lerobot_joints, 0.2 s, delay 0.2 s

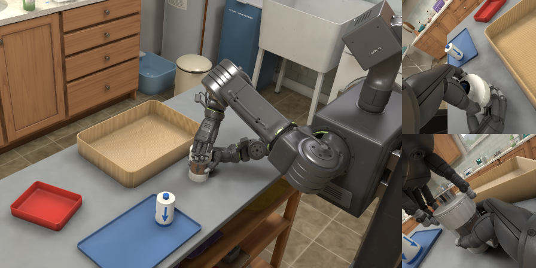R joints 32 33 -69 90 74 2 49, 504 25 847, 0 96 -28, 100 0 0, 57, tips 14 5 104, 18 75 105, 3 76 105, -11 76 102, -24 73 91. L joints 104 -9 -136 70 119 -82 168, 507 19 903, 4 -12 -99, 25 -96 13, 66, tips 13 -2 106, 18 -81 105, 3 -81 105, -11 -75 102, -23 -76 91. Torso joints 742. Base. Camera -212 1010 1800, 49 -67 -56, -76 -64 11
{"right_j1.pos": 31.9, "right_j2.pos": 33.4, "right_j3.pos": -68.6, "right_j4.pos": 89.8, "right_j5.pos": 73.9, "right_j6.pos": 1.9, "right_j7.pos": 49.4, "right_grip.pos": 71, "right_thumb_x.pos": 13.7, "right_thumb_y.pos": 5.5, "right_thumb_z.pos": 104.5, "right_index_x.pos": 17.8, "right_index_y.pos": 74.6, "right_index_z.pos": 105.5, "right_middle_x.pos": 3.3, "right_middle_y.pos": 75.7, "right_middle_z.pos": 105.3, "right_ring_x.pos": -10.5, "right_ring_y.pos": 76.0, "right_ring_z.pos": 101.8, "right_little_x.pos": -23.5, "right_little_y.pos": 73.0, "right_little_z.pos": 91.3, "left_j1.pos": 103.9, "left_j2.pos": -8.7, "left_j3.pos": -136.5, "left_j4.pos": 69.7, "left_j5.pos": 118.5, "left_j6.pos": -81.7, "left_j7.pos": 167.8, "left_grip.pos": 82, "left_thumb_x.pos": 13.2, "left_thumb_y.pos": -1.9, "left_thumb_z.pos": 106.1, "left_index_x.pos": 17.6, "left_index_y.pos": -80.8, "left_index_z.pos": 105.2, "left_middle_x.pos": 2.8, "left_middle_y.pos": -80.7, "left_middle_z.pos": 105.2, "left_ring_x.pos": -10.9, "left_ring_y.pos": -74.6, "left_ring_z.pos": 102.2, "left_little_x.pos": -22.6, "left_little_y.pos": -75.6, "left_little_z.pos": 91.5, "t1.pos": 741.5, "forward.pos": 0.0, "left.pos": 0.0, "turn_left.pos": 0.0}

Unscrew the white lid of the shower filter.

{"right_j1.pos": 31.5, "right_j2.pos": 33.3, "right_j3.pos": -68.2, "right_j4.pos": 89.8, "right_j5.pos": 73.8, "right_j6.pos": 1.8, "right_j7.pos": 49.3, "right_grip.pos": 52, "right_thumb_x.pos": 14.2, "right_thumb_y.pos": 43.6, "right_thumb_z.pos": 95.4, "right_index_x.pos": 16.8, "right_index_y.pos": 54.6, "right_index_z.pos": 103.5, "right_middle_x.pos": 3.8, "right_middle_y.pos": 65.3, "right_middle_z.pos": 104.3, "right_ring_x.pos": -9.8, "right_ring_y.pos": 69.7, "right_ring_z.pos": 102.0, "right_little_x.pos": -23.3, "right_little_y.pos": 71.4, "right_little_z.pos": 92.4, "left_j1.pos": 104.1, "left_j2.pos": -8.2, "left_j3.pos": -136.3, "left_j4.pos": 70.3, "left_j5.pos": 118.8, "left_j6.pos": -81.3, "left_j7.pos": 167.9, "left_grip.pos": 67, "left_thumb_x.pos": 13.2, "left_thumb_y.pos": -2.2, "left_thumb_z.pos": 106.1, "left_index_x.pos": 17.6, "left_index_y.pos": -80.8, "left_index_z.pos": 105.2, "left_middle_x.pos": 2.9, "left_middle_y.pos": -80.7, "left_middle_z.pos": 105.2, "left_ring_x.pos": -10.9, "left_ring_y.pos": -74.7, "left_ring_z.pos": 102.2, "left_little_x.pos": -22.9, "left_little_y.pos": -77.0, "left_little_z.pos": 91.5, "t1.pos": 741.6, "forward.pos": 0.1, "left.pos": 0.2, "turn_left.pos": 0.0}
